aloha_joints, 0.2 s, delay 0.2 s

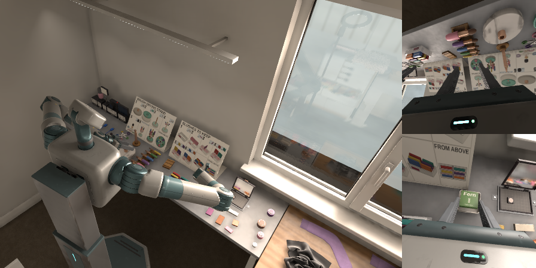R joints 58 60 -95 105 26 -51 -99, 626 -404 73, 56 -8 -83, -13 -99 0, 57. L joints 74 57 -118 135 -4 -53 99, 529 189 184, 68 -35 -64, 35 93 -14, 60. Torso joints 825. Base. Camera -531 -797 1560, 69 30 -65, 47 -88 9
[1.286, 1.003, -2.066, 2.353, -0.063, -0.933, 1.720, 0.47, 1.015, 1.054, -1.660, 1.833, 0.445, -0.895, -1.733, 0.45, 0.825, 0.000, 0.000, 0.000]

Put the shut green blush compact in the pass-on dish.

[1.286, 1.003, -2.066, 2.353, -0.063, -0.933, 1.720, 0.47, 0.979, 1.041, -1.663, 1.779, 0.410, -0.832, -1.728, 0.37, 0.825, 0.000, 0.000, 0.000]
